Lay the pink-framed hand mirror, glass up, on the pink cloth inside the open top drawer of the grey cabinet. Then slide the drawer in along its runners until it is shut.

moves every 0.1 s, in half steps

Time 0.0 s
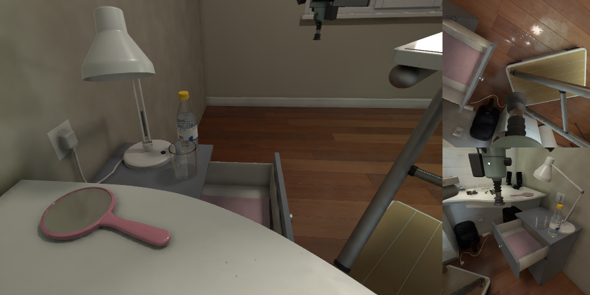C532 R571529452500600500579500562040e607396422

R502498500
R496504482
R486512458
R474520434
R468526417
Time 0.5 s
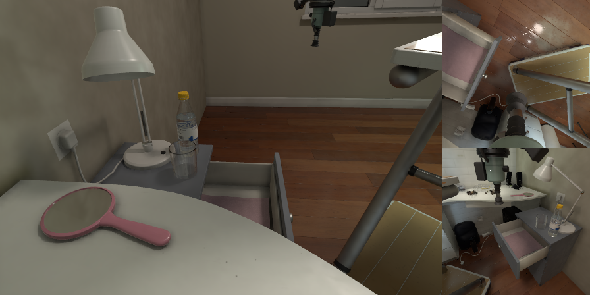C532 R567533441500600500579500562040e599396419

R465526412500498500500
R465526414
R465526414500498500500
R462526410
R458528409500498502500
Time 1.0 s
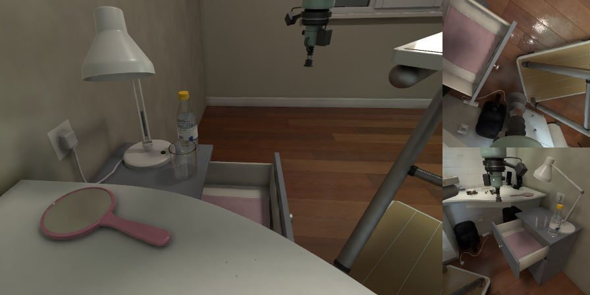C532 R556541417500600500578500563040e569398397

R456528408500496502500
R453528406
R451528407500496500500
R451528407500496500500
R449526407500496500500
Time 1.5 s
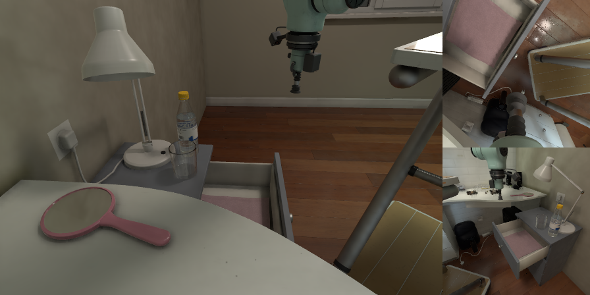C532 R541549392499600500575500566040e549407370

R448526410500496500500
R444524412500494502500
R442524413500494502500
R441522415500494502500
R439522418500494500500
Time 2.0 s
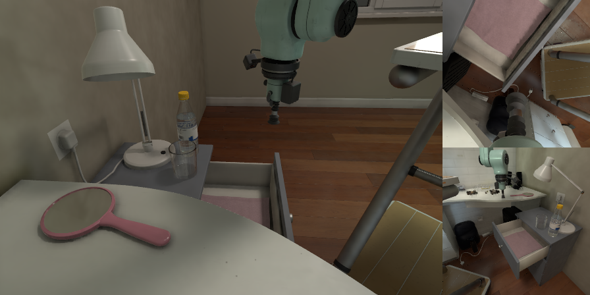C532 R525556367499600501572500570040e542414350

R435520417500492500500
R432520420499490502500
R429518424499490502500
R423514428500490502500
R420512431500490502500
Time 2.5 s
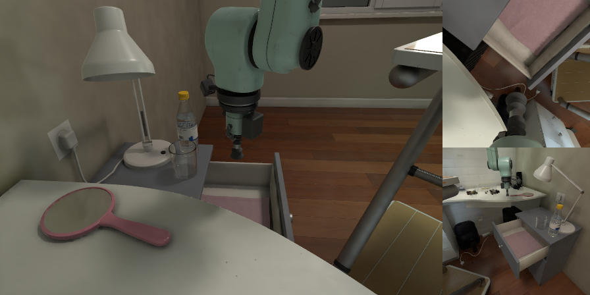C532 R504562346498600500565501576040e538422344

R417512435500488502500
R412508443499486502500
R409504447499486502500e477546514
R405502455500484502500
R402498461501482504500
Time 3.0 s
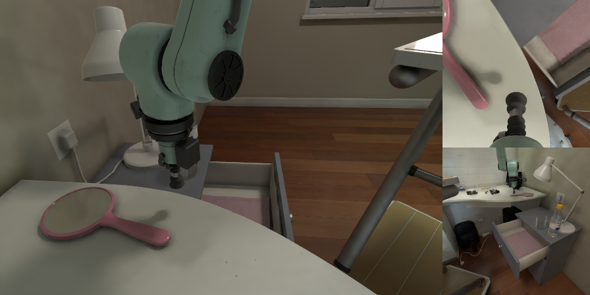C532 R480564332497600500555501584040e531435348

R397492473499482504500
R397490481499480502500
R398486493500480502500
R406484502501482504500
R427484505499484504500
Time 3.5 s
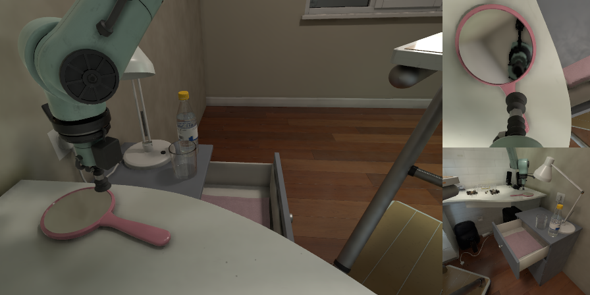C532 R450562329495600500537502593040e525454354

R452488507499490502500
R476492504500496502500
hold
hold
hold
hold
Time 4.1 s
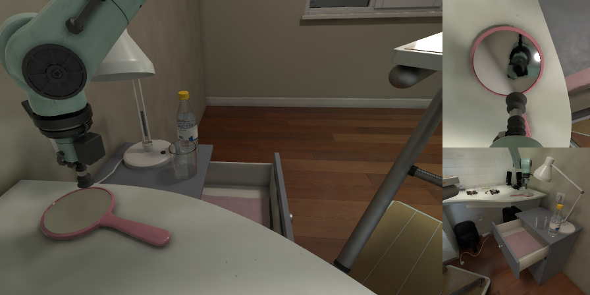C532 R445561329494600499534503594040e524459354

R504496499
R506494499
hold
hold
R502502500500500500460
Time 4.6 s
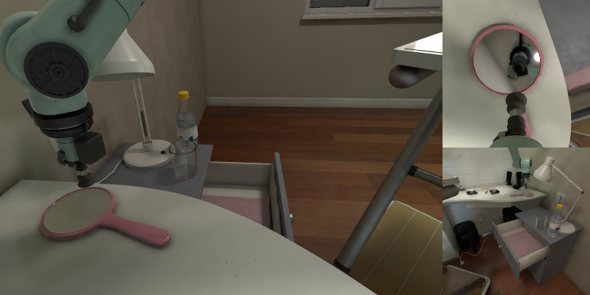C532 R445560329494600499534503594040e524458354

R498522492501500494500
R492546485502500489500
R495552489
R501542494501500498500
R500532500
